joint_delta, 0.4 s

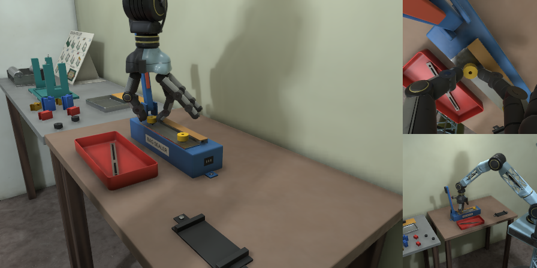R joints -21 42 -8 93 7 45 71, 755 197 99, 0 0 -100, 50 -87 0, 24, tips 0 -24 176, 30 125 157, 0 24 179, -30 124 157. Torso joints 531. Camera 171 -388 355, 76 54 -36, 58 -81 1

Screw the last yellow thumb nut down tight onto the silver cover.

R432513400497597513827482t500512496i500489508m500479491r500489508
